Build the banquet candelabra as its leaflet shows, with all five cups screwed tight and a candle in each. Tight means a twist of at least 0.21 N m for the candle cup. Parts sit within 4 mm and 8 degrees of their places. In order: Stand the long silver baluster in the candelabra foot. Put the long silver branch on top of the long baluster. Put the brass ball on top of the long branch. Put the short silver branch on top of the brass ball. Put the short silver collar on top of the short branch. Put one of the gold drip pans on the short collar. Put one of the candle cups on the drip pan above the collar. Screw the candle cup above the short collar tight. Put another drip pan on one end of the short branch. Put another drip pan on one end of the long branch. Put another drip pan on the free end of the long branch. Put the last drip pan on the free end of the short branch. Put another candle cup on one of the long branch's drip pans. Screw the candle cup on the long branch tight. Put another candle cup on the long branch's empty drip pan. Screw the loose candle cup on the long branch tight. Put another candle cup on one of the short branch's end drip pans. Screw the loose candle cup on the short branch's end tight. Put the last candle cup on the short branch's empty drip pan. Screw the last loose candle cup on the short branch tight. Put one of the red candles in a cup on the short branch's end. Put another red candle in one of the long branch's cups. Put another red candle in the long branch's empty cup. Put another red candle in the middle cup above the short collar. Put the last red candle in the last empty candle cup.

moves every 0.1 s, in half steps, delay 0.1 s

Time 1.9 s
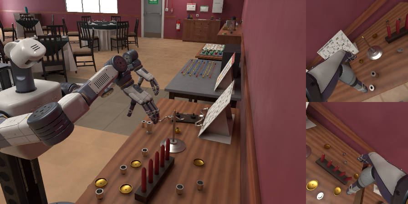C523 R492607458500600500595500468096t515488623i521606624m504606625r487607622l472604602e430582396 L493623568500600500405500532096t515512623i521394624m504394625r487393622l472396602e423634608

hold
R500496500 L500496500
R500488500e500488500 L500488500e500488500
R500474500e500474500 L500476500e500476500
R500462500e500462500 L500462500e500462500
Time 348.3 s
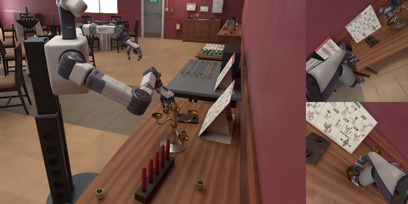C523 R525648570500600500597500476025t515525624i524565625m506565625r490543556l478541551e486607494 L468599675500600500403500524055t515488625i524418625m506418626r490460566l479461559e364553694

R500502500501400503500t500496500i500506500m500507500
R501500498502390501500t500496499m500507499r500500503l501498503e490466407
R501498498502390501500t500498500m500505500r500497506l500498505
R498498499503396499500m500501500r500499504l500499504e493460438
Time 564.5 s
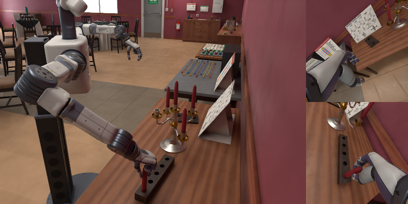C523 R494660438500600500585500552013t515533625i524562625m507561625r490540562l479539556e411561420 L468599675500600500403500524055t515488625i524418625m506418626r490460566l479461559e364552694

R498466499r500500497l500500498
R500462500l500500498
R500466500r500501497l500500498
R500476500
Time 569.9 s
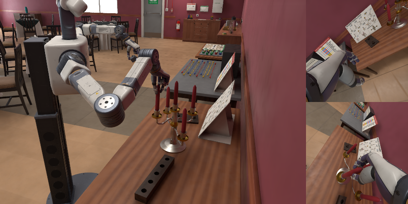C523 R508606528500600500556500583013t514533625i524561625m505560625r490543555l478542551e463593441 L468599675500600500403500524055t515488625i524418625m506418626r490460566l479461559e364553694

R500518500
R500514500t500509497i499497499m500494497
Rt500503499i500499500m500498499
Rt500499500i500501500m500501500
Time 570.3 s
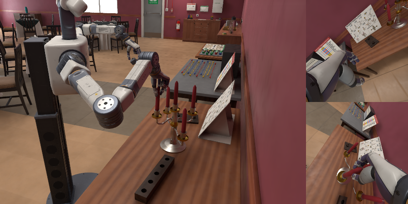C523 R508610528500600500556500583013t514533625i524561625m505560625r490543555l478542551e462594441 L468599675500600500403500524055t515488625i524418625m506418626r490460566l479461559e364553694

Rt500497500i500504500m500504500
Rt500494500i500506500m500505500
Rt500488499i500513500m500512500r500499502l500500503
Rt501491499i500508500m500509500r500498506l501498505
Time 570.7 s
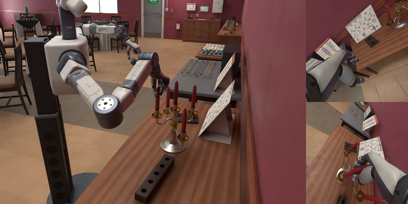C523 R508610528500600500556500583023t514528625i524566625m506565625r490543556l478542551e462594441 L468599675500600500403500524055t515488625i524418625m506418626r490460566l479461559e364553694

Rt501495500m501506500r500498504l501498506
Rr500498506l501499503
Rr500499505l500500502
R500498500r500499505l500500502
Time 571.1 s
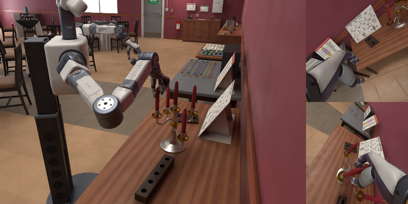C523 R508610528500600500556500583037t515521624i524573625m506573625r490540562l478540557e462594441 L468599675500600500403500524055t515488625i524418625m506418626r490460566l479461559e364553694

R500486500r500500502
R500472500r500500501
R500454500
R500446500l501499501
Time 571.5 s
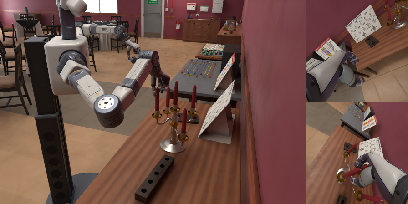C523 R508606528500600500556500583037t515521625i524573625m506573625r490540566l478540559e463592442 L468599675500600500403500524055t515488625i524418625m506418626r490460566l479461559e364553694

R499446497
R497456491
R494466472500502500500
R493476452500506500500
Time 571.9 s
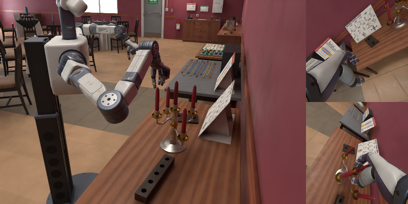C523 R508595527500600500556500583037t515521625i524573625m506573625r490540566l479539559e465589442 L468599675500600500403500524055t515488625i524418625m506418626r490460566l479461559e364553694

R491486430500508500500
R488494413500510500500
R483500402500514500500
R484504398500516500500
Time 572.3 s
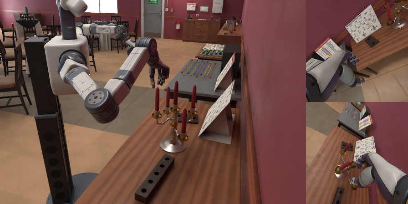C523 R506593511500600500561500579037t515521625i524573625m506573625r490540566l479539559e449582430 L468599675500600500403500524055t515488625i524418625m506418626r490460566l479461559e364553694

R483508395500518500500
R483510395500520500500
R484512398500522500500e371376484
R485514396500520500500e389404501
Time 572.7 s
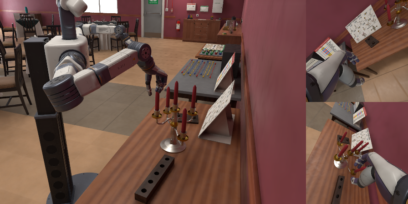C523 R503595490500600500571500570037t515521625i524573625m506573625r490540566l479539559e421558421 L468599675500600500403500524055t515488625i524418625m506418626r490460566l479461559e364553694

R486514397500516500500
R488516403500514500500
R489514416500510500500
R489512433499506502500
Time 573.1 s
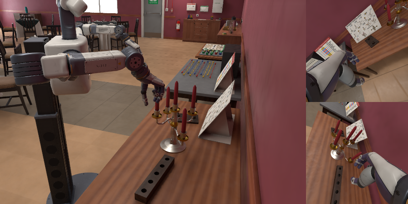C523 R500598469500600501579499561037t515521625i524573625m506573625r490540566l479539559e405548422 L468599675500600500403500524055t515488625i524418625m506418626r490460566l479461559e364553694

R492508451499504502500
R495506468
R499504483
hold
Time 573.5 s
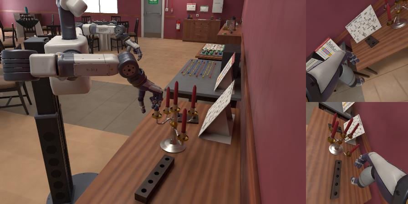C523 R498599460500600500580500560037t515521625i524573625m506573625r490540566l479539559e401547423 L468599675500600500403500524055t515488625i524418625m506418626r490460566l479461559e364553694

hold
hold
hold
hold
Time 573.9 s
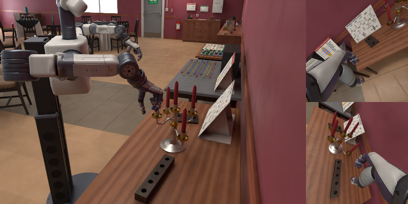C523 R498600459500600500580500560037t515521625i524573625m506573625r490540566l479539559e402547423 L468599675500600500403500524055t515488625i524418625m506418626r490460566l479461559e364553694

hold
hold
hold
hold
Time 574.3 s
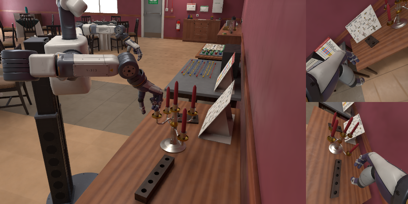C523 R498600459500600500580500560037t515521625i524573625m506573625r490540566l479539559e402547423 L468599675500600500403500524055t515488625i524418625m506418626r490460566l479461559e364553694

done
